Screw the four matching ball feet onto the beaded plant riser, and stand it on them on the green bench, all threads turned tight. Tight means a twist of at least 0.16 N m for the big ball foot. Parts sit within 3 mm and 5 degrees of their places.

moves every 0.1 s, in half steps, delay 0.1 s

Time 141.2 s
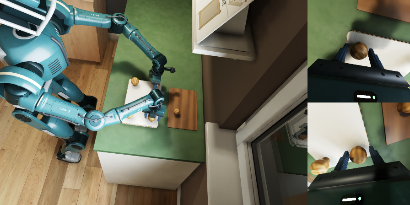C558 R525782396500600500600500498060e460724361 L531780452500600500493500400060e474711499

R500500500498394501500
R500500500500394500500
R501500502500394500500
R500500500498394501500e503486495
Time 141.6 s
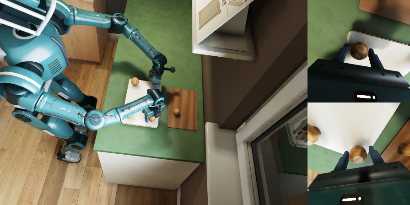C558 R525782396500600500572500569060e460723361 L531780452500600500493500400060e474711500

R500500500498394501500
R500500500500394500500
R500500500500394500500
R500498500498394501500
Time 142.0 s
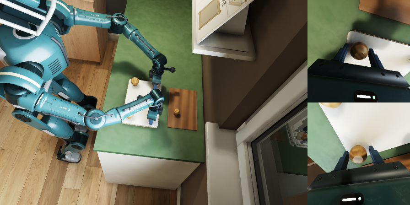C558 R525782396500600500503500600060e460721360 L531780452500600500493500400060e474711500

R500500500497394499500
R500500500500394500500e503488495
R499500498500392500500
R500500500498394501500
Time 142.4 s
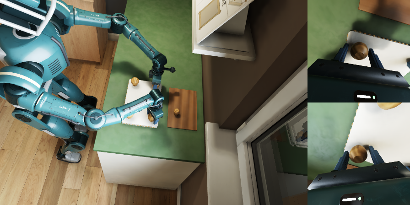C558 R526782396500600500432500573060e461719359 L531780452500600500493500400060e474711500

R501500502498394501500
R501500502500394500500
R500500500499392498500
R499500498499394498500e503492495
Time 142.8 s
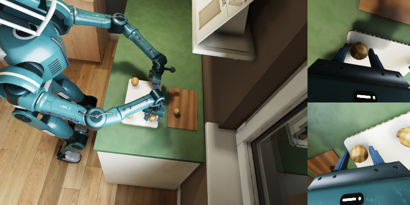C558 R525782396499600500400499504060e461718359 L531780452500600500493500400060e474711500

R500500500498394501500
R500500500498392501500
R498500501500394500500
R500500500500396500500
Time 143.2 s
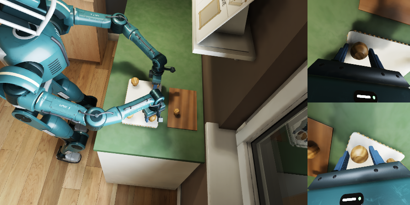C558 R525782396499600500427499432060e461717359 L531780452500600500493500400060e474711500

R500500500499394498500e503490497
R500500500497400499500
R502498499500436500500
hold
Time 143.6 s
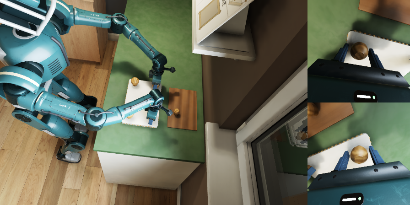C558 R525782396500600499490499401060e462716359 L531780452500600500493500400060e474711499

R500500500500496500500
hold
hold
R497500499500504500500 L501498497500502500500
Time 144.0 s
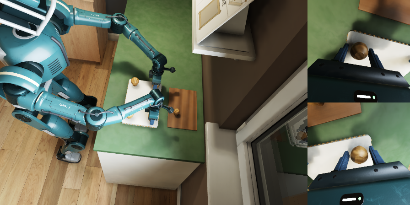C558 R525782396500600500494500400060e462716359 L531780452500600500493500400060e474711499

R493498498500504500481 L503496497500504500481
L503496497
R499498498500502500500
R500500500
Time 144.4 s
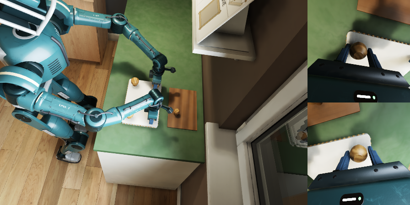C558 R524782396500600499492499400045e461716358 L531780452500600500491500400045e474711499

hold
hold
R501496502500500500495 L500496500500500500495
R503478501501500496500 L502478499499500496500
R504454501500500494500 L504454499498500494500
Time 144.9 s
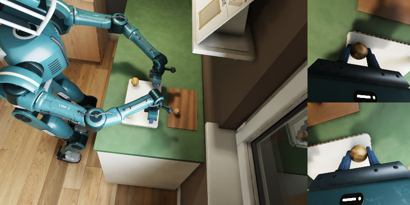C558 R525781396501600499492499400044e461715357 L531778452501600500491500400044e474710500

R504440501499500492500 L506440498499500492500
R504440501501500491500 L506440500499500490500
R509436501501500485500 L510436499499500484500e500464525
R515428501499500477500 L516428499499500477500e499458528
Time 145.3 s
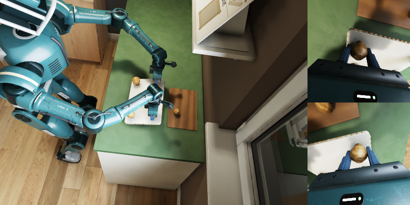C558 R526768396509600498492499400044e461710352 L533766452510600499491500400044e474704505

R519420500498500469500e493464465 L518422498498500469500e497460535
R521422499499498465490e489466461 L520424498497498465490e493464538
R519438500498498463500e488474464 L518438498496498463500
R515456501498500463500 L516458499496500463500
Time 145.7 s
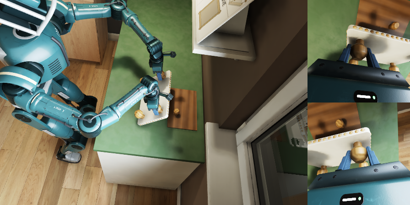C558 R531753395533594496492499400044e459703345 L537751452534594497491500400044e472697512

R513468502498500463500 L514470498496500463500
R511472501498498461500 L512474498496498461500
R504482501500498462500 L504482499498498463500
R499490503500498462500 L500490500498498463500
